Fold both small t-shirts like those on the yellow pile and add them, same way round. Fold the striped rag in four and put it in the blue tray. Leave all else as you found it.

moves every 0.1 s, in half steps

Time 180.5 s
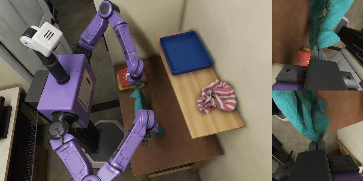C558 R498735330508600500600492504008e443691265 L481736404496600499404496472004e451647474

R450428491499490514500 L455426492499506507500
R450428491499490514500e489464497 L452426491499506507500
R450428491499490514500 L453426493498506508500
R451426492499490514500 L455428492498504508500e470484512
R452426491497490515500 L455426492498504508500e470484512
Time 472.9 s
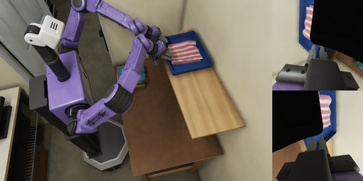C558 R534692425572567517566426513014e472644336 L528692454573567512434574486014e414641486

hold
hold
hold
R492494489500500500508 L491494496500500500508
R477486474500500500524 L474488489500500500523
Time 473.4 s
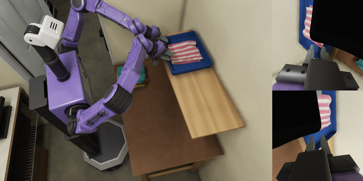C558 R533691424572567517566426513036e471644335 L527692454573567512434574486035e414641486

R458474455 L451474481
R442468438500500500513e473476433 L436468473500502500513
R437470425e471480420 L432470466500504500500
R439480419500500500512e470488414 L438480460500508500513
R445488418e467492413 L445488457501512502500
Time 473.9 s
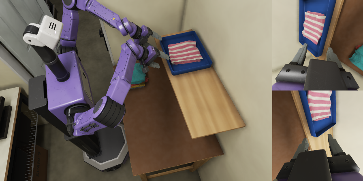C558 R521686412572567518566426513063e465639320 L515686448574567510435575488063e405637487

R449494416498500501513e467498413 L448490458501516502512
R448492415e466504411 L447492456500516500500e473504521
R447492413498500501512e474520409 L444492455500516500513e480516531
R445492414e485540408 L443492453500516500500e484516529
R449494416500502500506e489548411 L445492457500514500506e486516525
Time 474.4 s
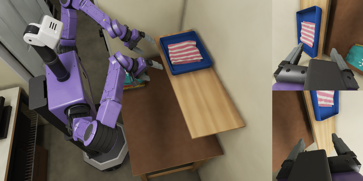C558 R508684391572567518566426513094e459642300 L501684437575567501434575497094e399638491

R457494428e493548427 L456494464500512500500e488512520
R468496444e496542446 L467496472498510501500e496514518
R481498469e500528470 L483498484e501510511
R493500488 L493500495
hold
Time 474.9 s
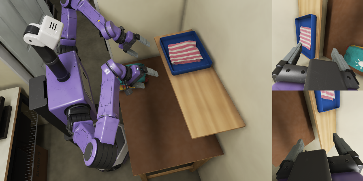C558 R503683381572567518566426512094e458650288 L496683432574567496433574500094e397640495

hold
R500500500
hold
hold
hold
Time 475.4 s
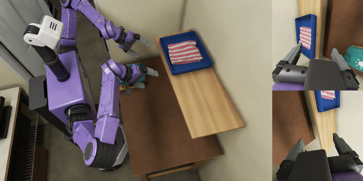C558 R503683381572567517566426513094e458650288 L496683432574567496433574500094e397640495

hold
hold
hold
hold
hold
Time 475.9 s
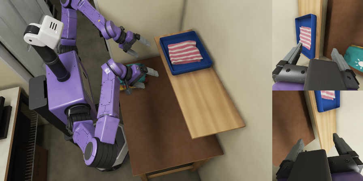C558 R503683381572567517566426513094e458650288 L496683432574567496433574500094e397640495

done
